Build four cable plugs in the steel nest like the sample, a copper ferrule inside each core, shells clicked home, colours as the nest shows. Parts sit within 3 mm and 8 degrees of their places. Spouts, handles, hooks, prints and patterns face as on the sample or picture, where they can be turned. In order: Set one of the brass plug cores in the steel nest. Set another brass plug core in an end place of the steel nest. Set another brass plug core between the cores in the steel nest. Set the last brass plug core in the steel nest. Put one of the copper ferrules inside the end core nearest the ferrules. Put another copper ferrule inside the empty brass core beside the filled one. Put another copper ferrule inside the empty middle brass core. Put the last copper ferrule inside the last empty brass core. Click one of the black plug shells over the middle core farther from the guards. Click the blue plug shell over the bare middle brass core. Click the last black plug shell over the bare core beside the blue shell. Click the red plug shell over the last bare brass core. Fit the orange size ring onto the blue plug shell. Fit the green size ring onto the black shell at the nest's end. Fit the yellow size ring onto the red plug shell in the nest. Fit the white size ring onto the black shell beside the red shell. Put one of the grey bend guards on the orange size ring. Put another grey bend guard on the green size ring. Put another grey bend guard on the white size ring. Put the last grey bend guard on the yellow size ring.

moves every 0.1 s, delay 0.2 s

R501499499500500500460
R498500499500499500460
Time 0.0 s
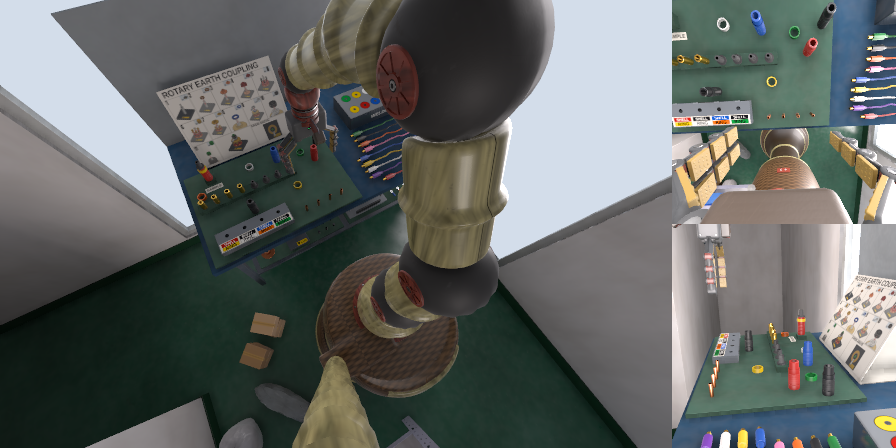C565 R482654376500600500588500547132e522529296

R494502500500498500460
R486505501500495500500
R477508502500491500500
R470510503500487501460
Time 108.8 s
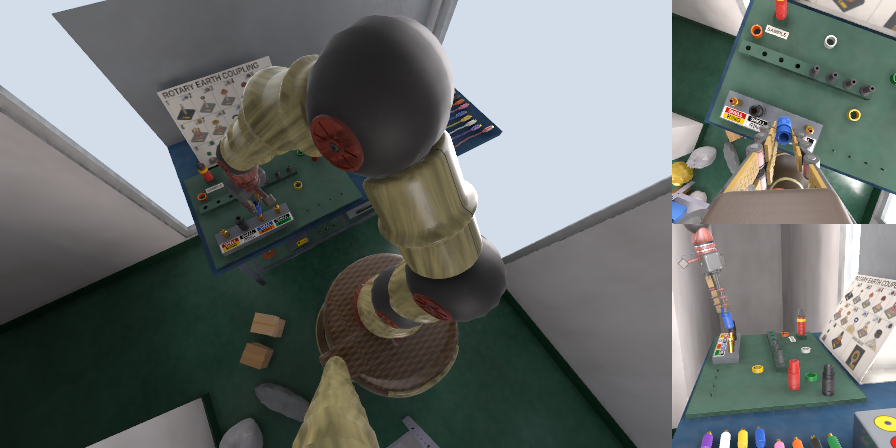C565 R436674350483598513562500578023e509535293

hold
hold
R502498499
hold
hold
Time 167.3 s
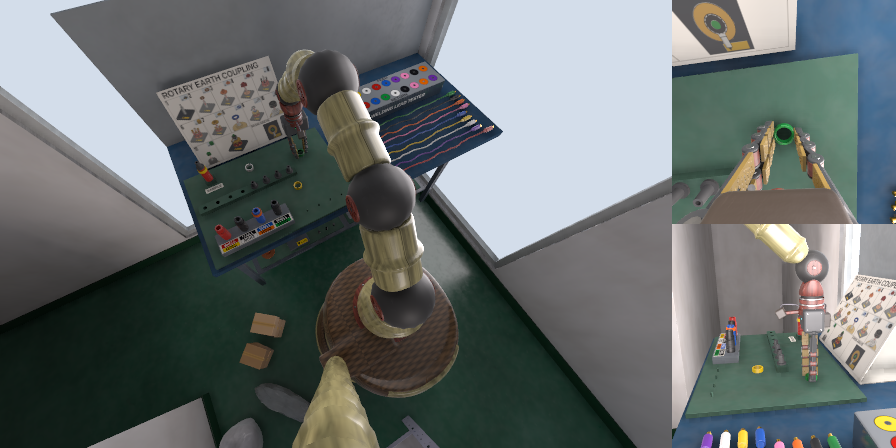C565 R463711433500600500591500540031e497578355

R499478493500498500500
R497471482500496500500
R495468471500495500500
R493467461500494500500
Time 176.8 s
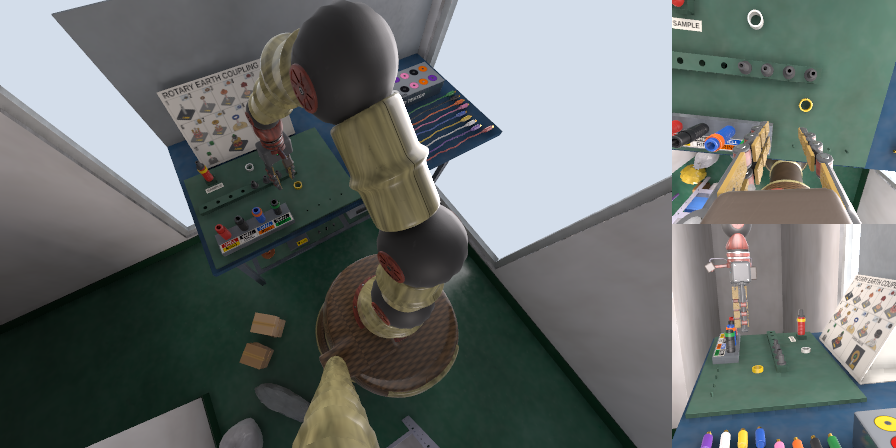C565 R457683381500600499581501559047e503544316

R508529514
R505525506501501500500
R503520502
R502513500
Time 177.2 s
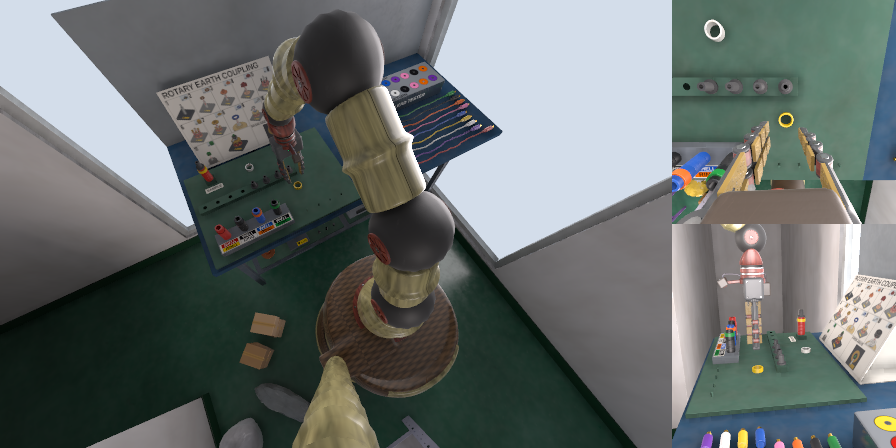C565 R462694391500600499586500552047e501551327

R501510499
R501506499
R501504499
hold
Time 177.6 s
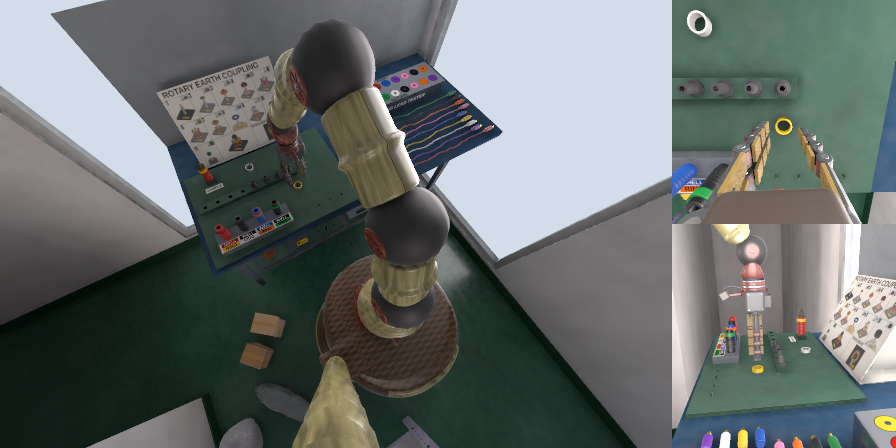C565 R463702392500600500586500551047e499555330

hold
hold
hold
hold
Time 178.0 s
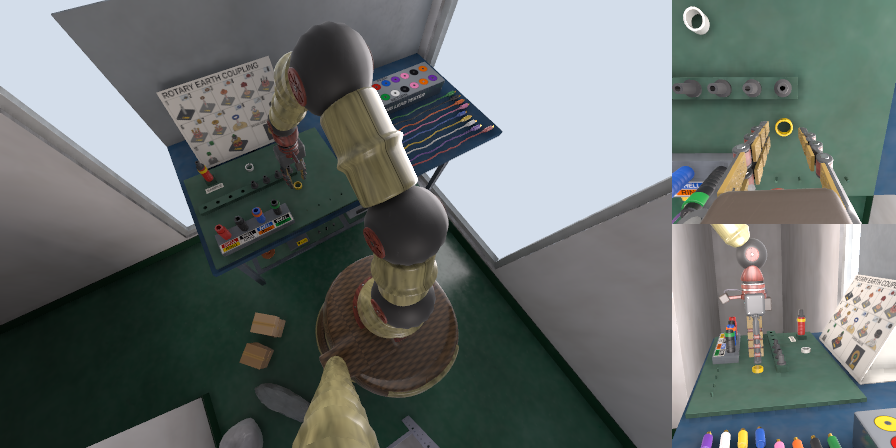C565 R463702392500600500586500551047e499555331

hold
R501501500
R502505500
R502510499
R502512499
R501512499
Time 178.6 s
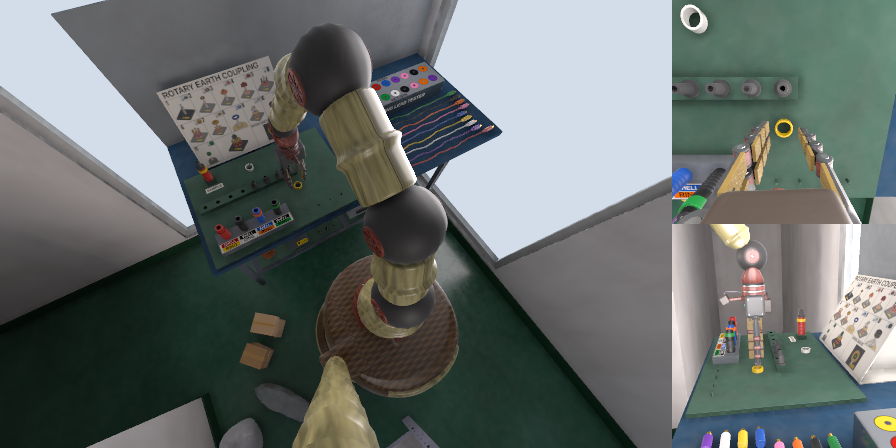C565 R463704392500600500586500551047e499556331

R501511500
R501508500
R502505499
hold
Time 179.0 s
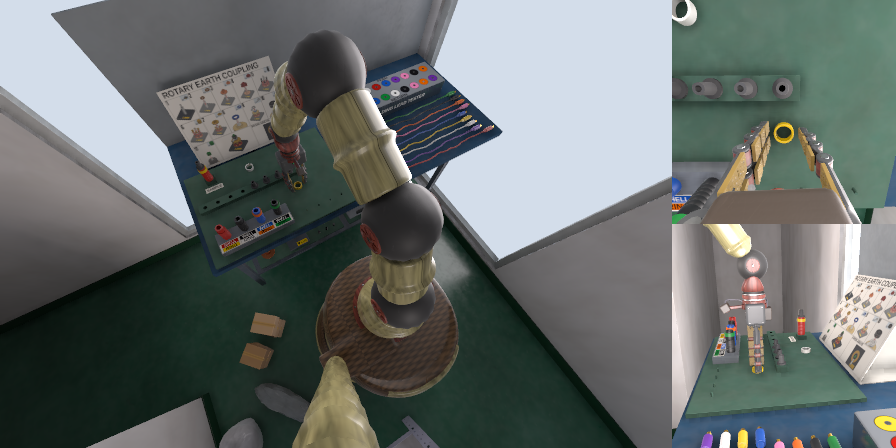C565 R463710392500600500586500551047e498559334

hold
R501498500
hold
hold
hold
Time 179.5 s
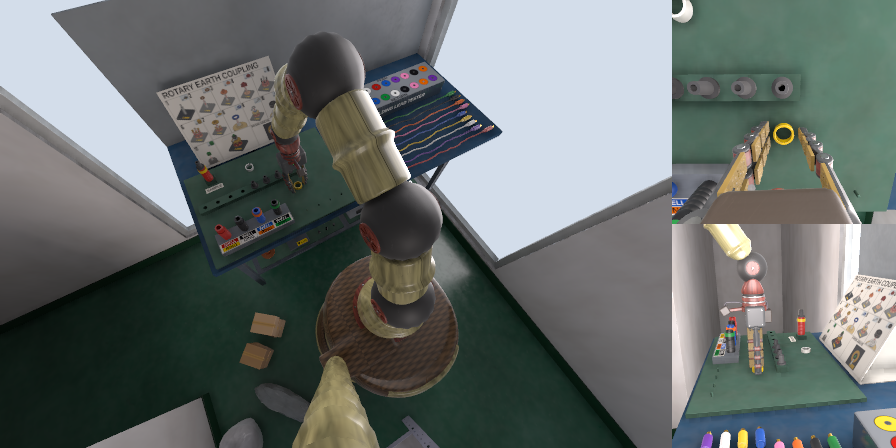C565 R463711392500600500586500551047e497560334

R501499499500500500477
hold
hold
hold
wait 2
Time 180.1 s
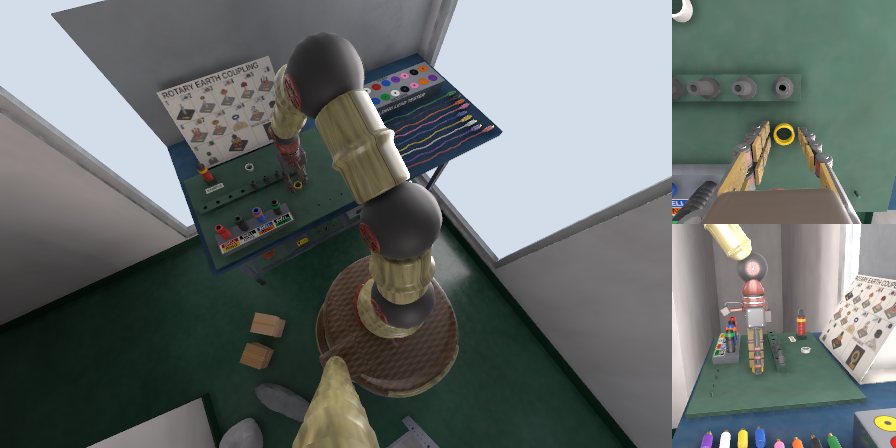C565 R463711392500600500586500551043e497560334

hold
hold
hold
R502498500500500500490
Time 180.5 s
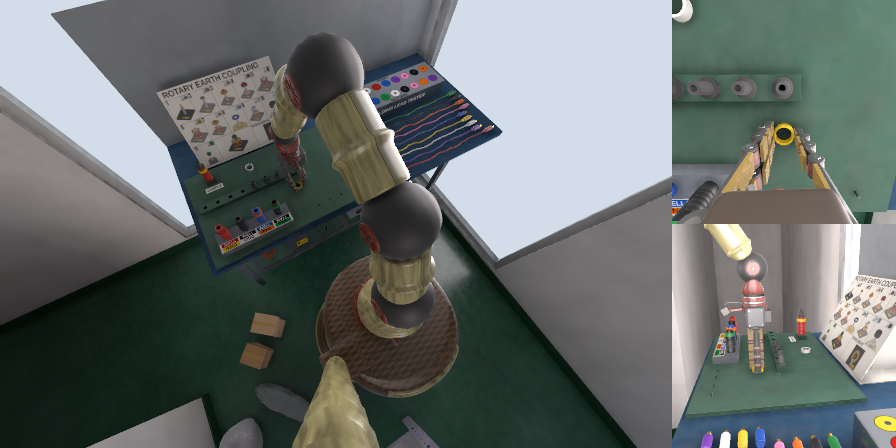C565 R463711392500600500586500551031e497560334

hold
hold
Re497499505
hold
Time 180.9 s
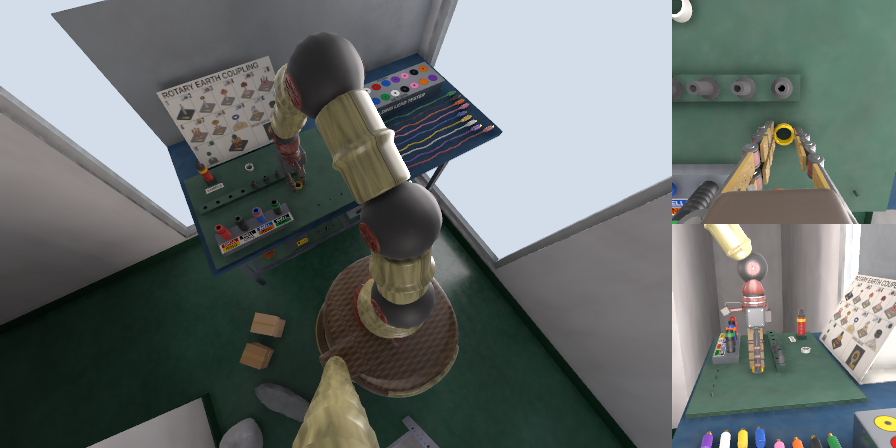C565 R463711392500600500586500551031e497560334

hold
hold
hold
R501494499
R501490499
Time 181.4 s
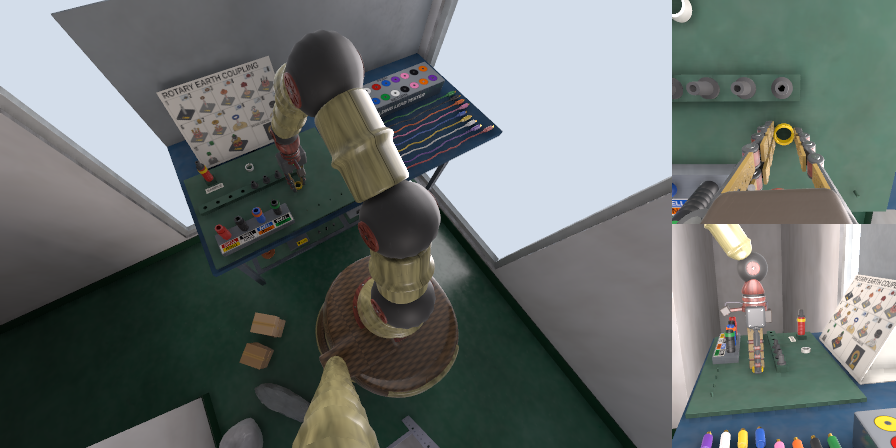C565 R463711392500600500586500551031e497560335

R500483499
R500478498500498500500
R496467495500495500500
R492458490500493500500
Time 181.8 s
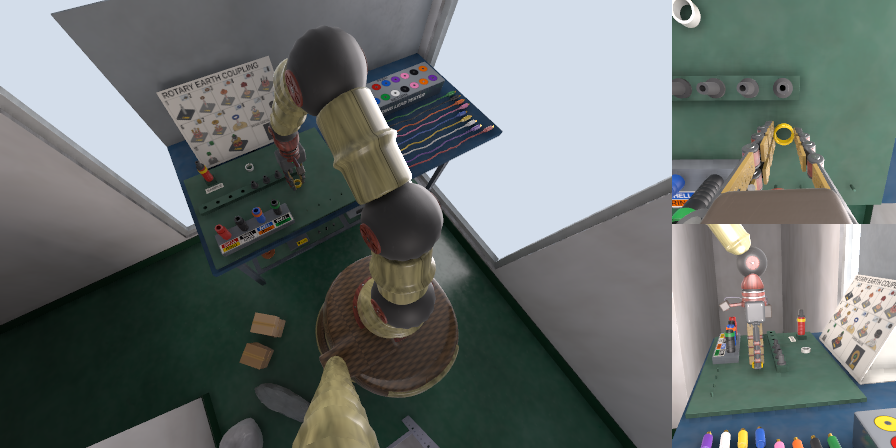C565 R463706392500600500586500551031e498558333

R484454483500491500500
R477458475499489500500
R470465470499488500500
R465471467499487500500
